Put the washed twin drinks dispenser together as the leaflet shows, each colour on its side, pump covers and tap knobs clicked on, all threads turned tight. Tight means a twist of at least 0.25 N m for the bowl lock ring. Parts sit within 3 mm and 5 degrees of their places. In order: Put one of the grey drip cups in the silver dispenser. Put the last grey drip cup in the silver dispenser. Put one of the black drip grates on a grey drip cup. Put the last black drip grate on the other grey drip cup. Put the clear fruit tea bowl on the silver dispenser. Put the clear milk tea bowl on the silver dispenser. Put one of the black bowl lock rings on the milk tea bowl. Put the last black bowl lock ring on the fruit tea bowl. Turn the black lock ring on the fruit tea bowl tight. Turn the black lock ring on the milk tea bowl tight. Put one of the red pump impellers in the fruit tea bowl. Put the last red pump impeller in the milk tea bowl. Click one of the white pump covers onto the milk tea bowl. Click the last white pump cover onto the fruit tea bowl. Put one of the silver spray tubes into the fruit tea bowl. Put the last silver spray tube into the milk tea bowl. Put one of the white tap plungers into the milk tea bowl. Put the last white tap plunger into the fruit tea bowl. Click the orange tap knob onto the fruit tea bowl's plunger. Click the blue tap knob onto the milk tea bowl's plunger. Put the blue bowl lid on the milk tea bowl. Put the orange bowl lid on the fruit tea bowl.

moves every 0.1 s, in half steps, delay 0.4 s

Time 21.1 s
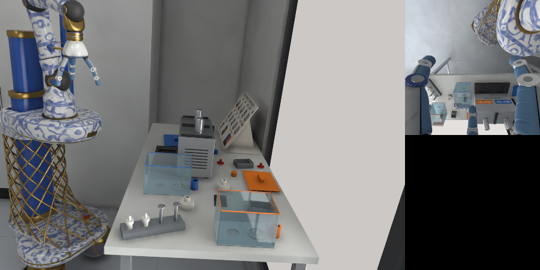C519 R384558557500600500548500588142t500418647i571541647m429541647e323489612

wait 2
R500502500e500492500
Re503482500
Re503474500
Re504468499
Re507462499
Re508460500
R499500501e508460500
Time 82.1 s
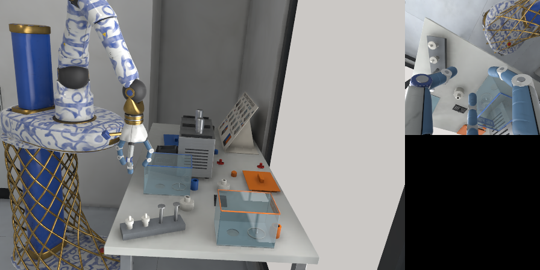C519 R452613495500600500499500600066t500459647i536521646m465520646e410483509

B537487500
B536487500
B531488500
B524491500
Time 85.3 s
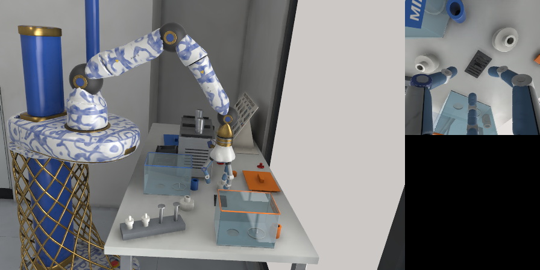C519 R529634520500600500600500499066t500459647i536521646m465520646e476511523

hold
hold
hold
R500512500t500506500i496497500m505497500
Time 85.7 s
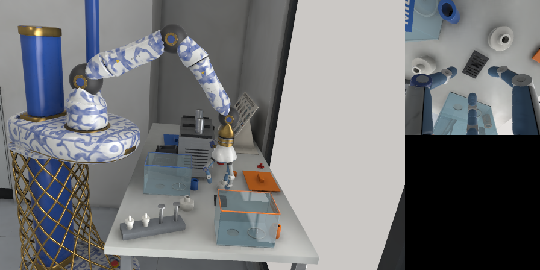C519 R530634520500600499600500497066t500459647i536521646m465520646e476511524

R500526500t500511500i491495500m509495500
R500546503t500512500i490494500m510494500
R500562503t500512500i490494500m510494500
R501560501t500512500i490494500m510494500
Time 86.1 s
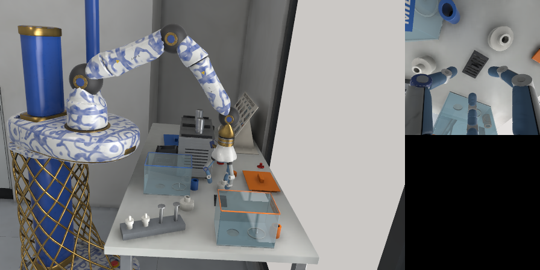C519 R530634520500600500600500497066t500459647i536521646m465520646e477512523

R500548500t500512500i490494500m510494500
R500532500t500512500i490494500m510494500
R499518501t500505500i490494500m510494500
Rt500506500i496498500m505497500
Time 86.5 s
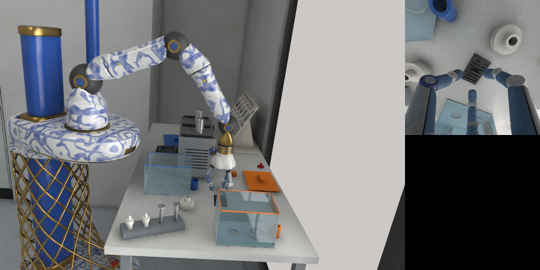C519 R530646521500600500600500497038t500474647i525514646m476514647e481520523

R500502500i496498500m504498500
Rt500503499i497499499m503498499
Rt500505497i492496496m508496496
Rt500508495i488493493m512493492
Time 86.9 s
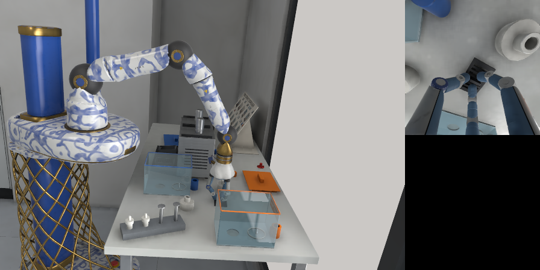C519 R530652521500600500600500497013t500486647i513507647m488507647e482524523

Rt500509495i488493493m513493492
Rt500508496
hold
Ri489495494
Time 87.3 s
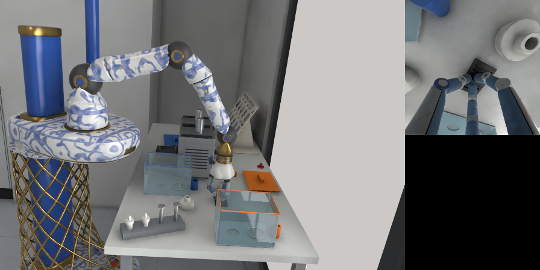C519 R530652521500600500600500497006t500490646i510506646m490505646e482524523

R500496500
R500492500
R497482500
R496470501501498499500
R489448505500494500500
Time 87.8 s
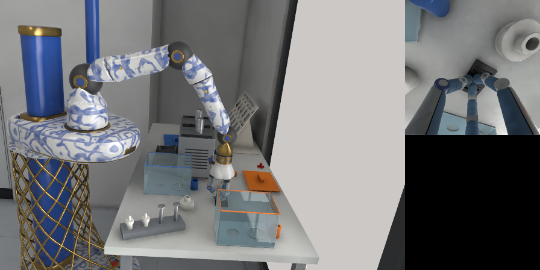C519 R530652521500600500600500497003t500491645i509505645m492504645e482524523

R479428510500492500500
R466412519500486500500
R454404527501480501500
R444406537500474503500
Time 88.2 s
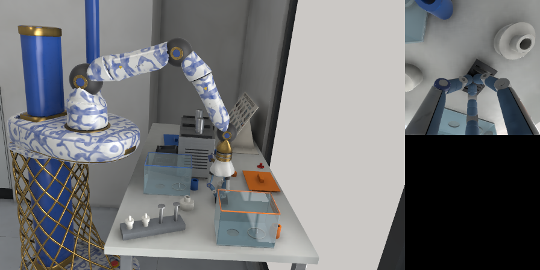C519 R530647521501600500600499498003t500491645i509505645m492504645e480518523

R437410544500470503500
R431414550501468501500
R426416552501466501500
R424420554500464503500
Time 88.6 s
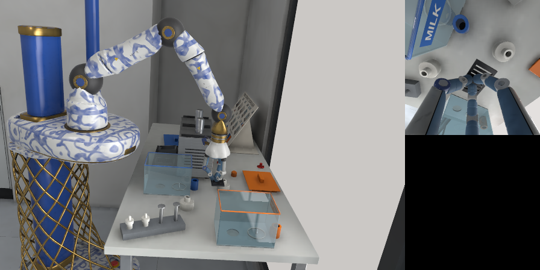C519 R521627526501600500599499511003t500491645i509505645m492504645e468499526

R421424557500464503500
R420432564501462501500
R417444569501462501500
R418462576500460503500
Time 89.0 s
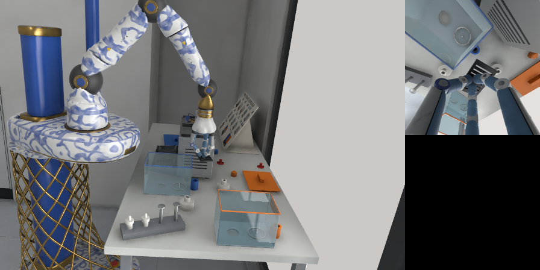C519 R506609536501600500594499535003t500491645i509505645m492504645e451483529

R419478583500458503500
R421494591501458501500
R423508593501460501500
R430526595501460501500
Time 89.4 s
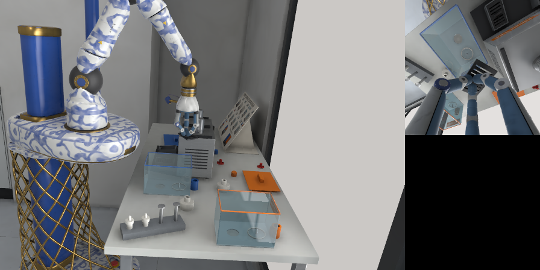C519 R488596550502600500581498559003t500491645i509505645m492504645e433473532

R442542595501460501500
R454556594501462501500
R463568594501462501500
R469578591501462501500
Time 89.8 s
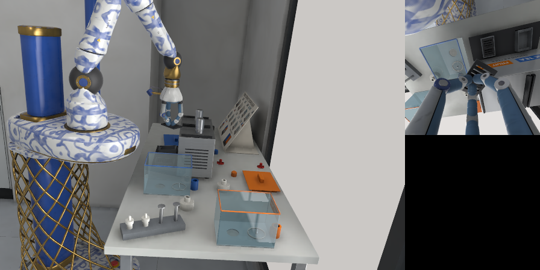C519 R471595569502600500559499581003t500491645i509505645m492504645e428472538

R474580589501464501500
R476580587503466500500
R479576584503468500500
R480570575501470499500
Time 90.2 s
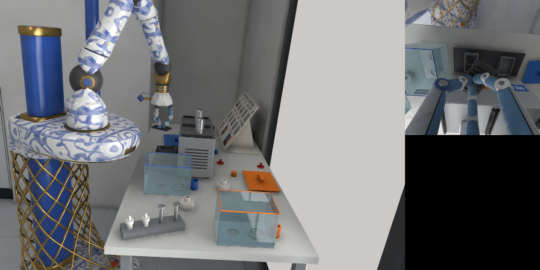C519 R462609589501600500534500594003t500491645i509505645m492504645e440480552

R483562566501474499500
R489546549501480499500
R492530532501486499500
R495516518
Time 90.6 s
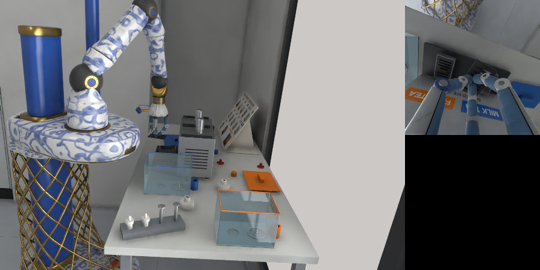C519 R456625608500600500509500600003t500492645i509505645m492504645e447494571

R498508507503498500500
R500502503i488494493m511495494
hold
hold
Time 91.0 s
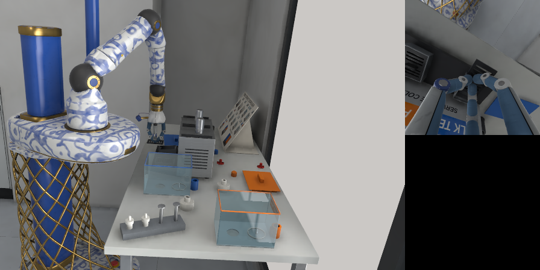C519 R454634618500600501496500600003t500492645i509505645m492504645e448501579

hold
hold
R514500500496500499500
R531500501493498496500
